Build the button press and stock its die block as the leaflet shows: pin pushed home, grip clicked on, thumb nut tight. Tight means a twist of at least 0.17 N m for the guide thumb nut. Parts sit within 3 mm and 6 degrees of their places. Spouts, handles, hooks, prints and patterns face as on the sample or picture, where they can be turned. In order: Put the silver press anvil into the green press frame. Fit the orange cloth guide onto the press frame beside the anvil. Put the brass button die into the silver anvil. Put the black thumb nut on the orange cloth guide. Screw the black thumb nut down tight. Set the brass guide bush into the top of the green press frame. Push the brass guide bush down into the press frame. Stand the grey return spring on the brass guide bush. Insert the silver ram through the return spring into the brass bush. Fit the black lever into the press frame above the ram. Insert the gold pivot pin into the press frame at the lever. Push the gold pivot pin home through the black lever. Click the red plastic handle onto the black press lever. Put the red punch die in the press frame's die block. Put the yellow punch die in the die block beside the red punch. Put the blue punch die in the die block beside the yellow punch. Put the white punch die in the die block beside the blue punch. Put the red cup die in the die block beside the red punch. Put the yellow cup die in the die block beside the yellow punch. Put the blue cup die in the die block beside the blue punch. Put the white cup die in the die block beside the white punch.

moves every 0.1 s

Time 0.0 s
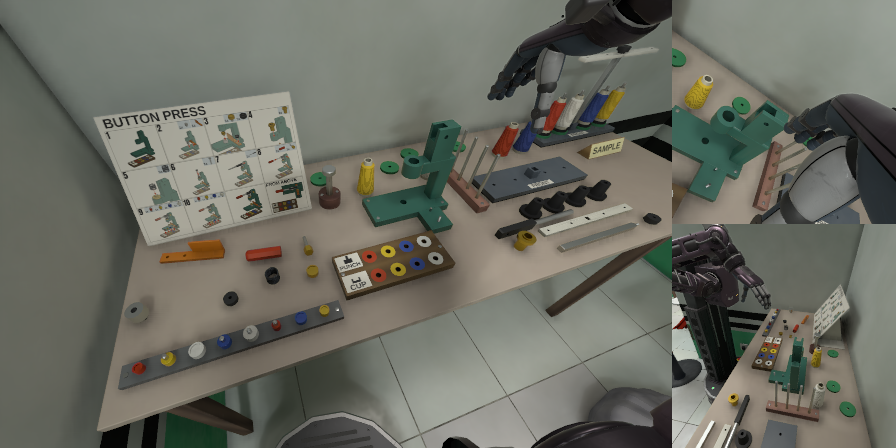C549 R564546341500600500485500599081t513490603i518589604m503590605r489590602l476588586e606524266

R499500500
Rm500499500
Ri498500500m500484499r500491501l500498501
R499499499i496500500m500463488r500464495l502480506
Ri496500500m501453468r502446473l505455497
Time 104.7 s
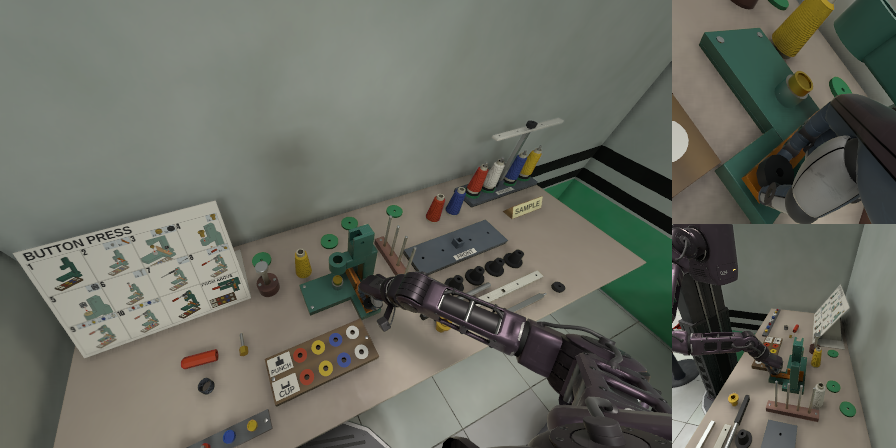C549 R523668326501600499434502575010t512524604i513555605m506538553r491536547l482535543e589607271

R499500499500500500500
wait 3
Rt506532485i506468484
Rt502512497i502488497
Rt500499500i500501500
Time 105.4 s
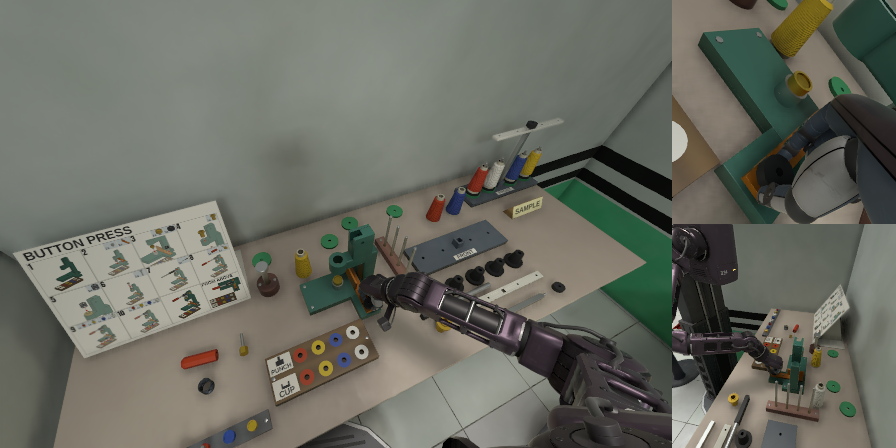C549 R523668326501600499434501575012t512523604i513556605m506538553r491536547l482535543e590607271

Rt500497500i500503500
Rt500496500i500505500
Rt501491500i500509500m500499504r500500503l500499501
Ri500507500m500500505r500499503l500498505
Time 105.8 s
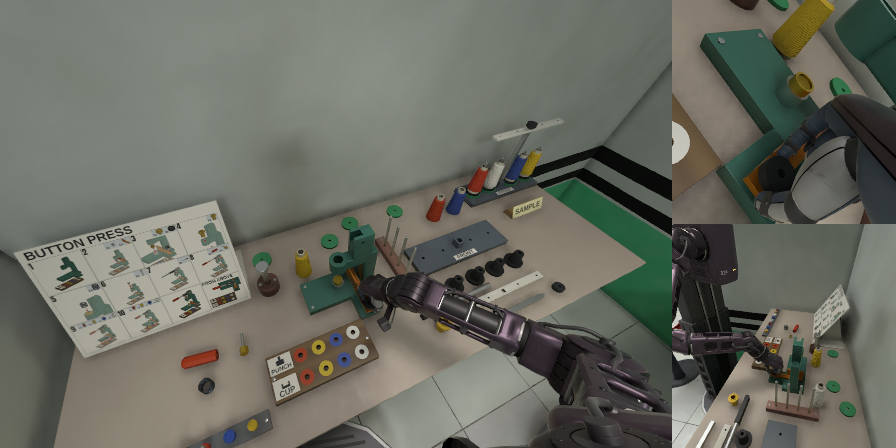C549 R523668326501600499434502575022t512516605i513563605m506537555r492536548l482534544e590607271

Rt501496500i500503500m500500505r500498506l500499504
R499499500500497499500i500499500m500500505r500500504
R498499500500482499500t500501500r500500503l500500501
R498500499500466500500t500501500m499499504r500500502l500500501
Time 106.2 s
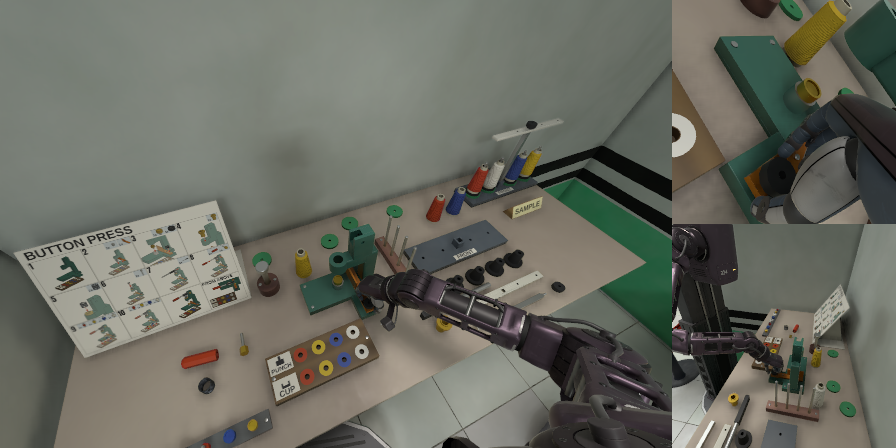C548 R522668326502600499423502564024t513514604i513564605m506537561r492535553l482533547e590605273

R500500500499458500500r500500502l500500501
R501499501499456500500l501500501
R500498501499455501500r500500501l501500501
R498498500499454502500
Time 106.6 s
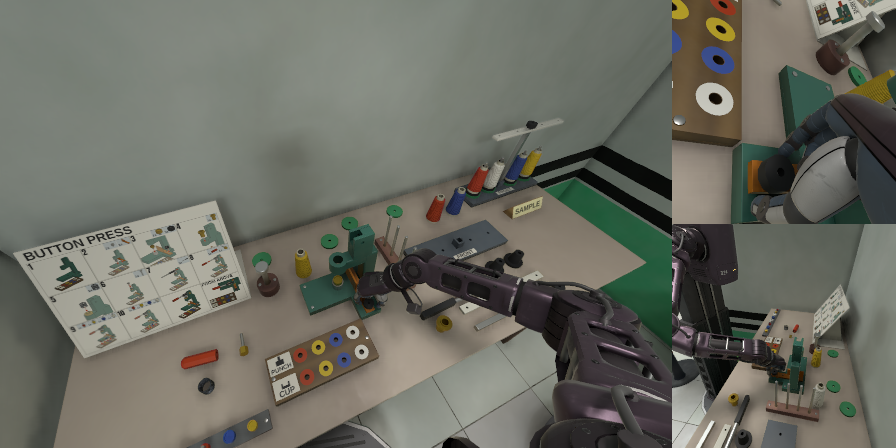C549 R523668326503600499400503508023t513515604i513564605m505536562r492534555l482533549e589597283

R498499500499454502500r500499501l500500501
R498499500500454501500
R499499500500455501500
R499499499499458500500l500500501e470495524
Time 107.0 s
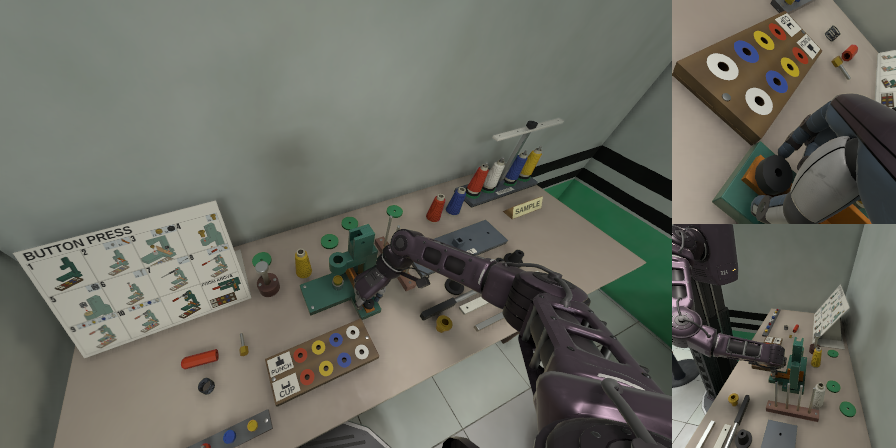C549 R523668326501600499415500448023t513515604i513564605m505536562r492534556l482533549e578598291

R499499499499472500500
hold
R500500499
hold
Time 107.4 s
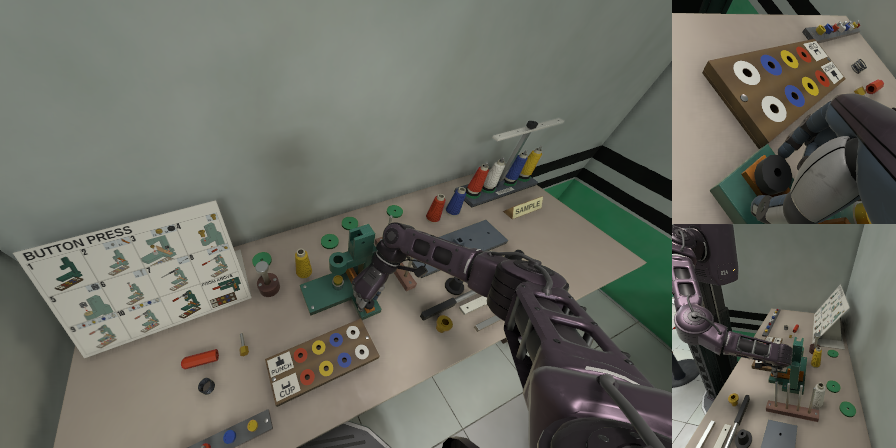C549 R523667326501600499425500434023t513515604i513564605m505536562r492534556l482533550e573597296

hold
Rt500505500i500495500
hold
Rt500505500i500495500
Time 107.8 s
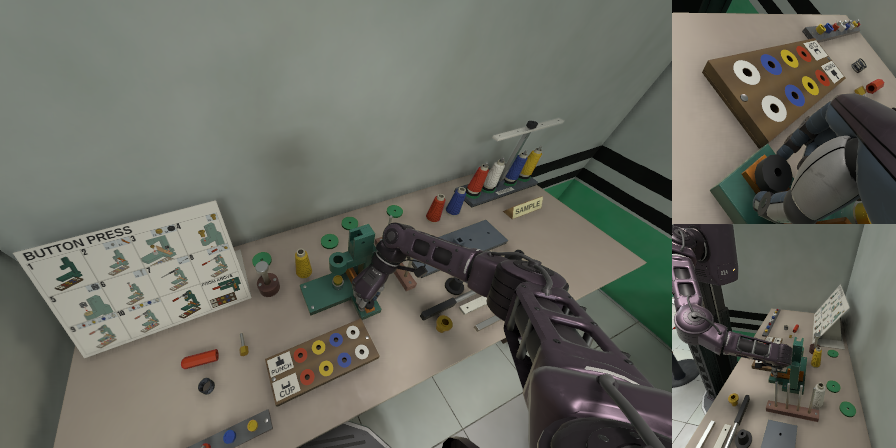C549 R523668326501600499425500434017t513518605i513560605m505536562r492534556l482533550e573597296

Rt500504500i500495500
Rt500504500i500495500
Rt500504500i500495500
Rt500501500i500498500
Rt501517495i502483494m500500499r500500499l501500499
Rt503532486i505469484m501500497r500500497l501500498
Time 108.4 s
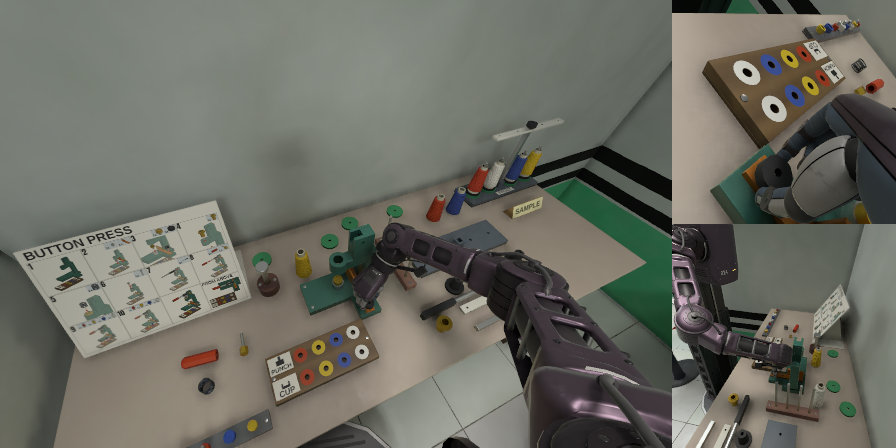C549 R523668326501600499425500434011t513522604i513555605m505536562r492534555l482533550e573597296

Rt505542477i508461475
R499499499501504500500m500500497l500500498
R499499498501511500500t506541477i508461475m500500497r500500498l500500498
R499499498500517500500r500500498
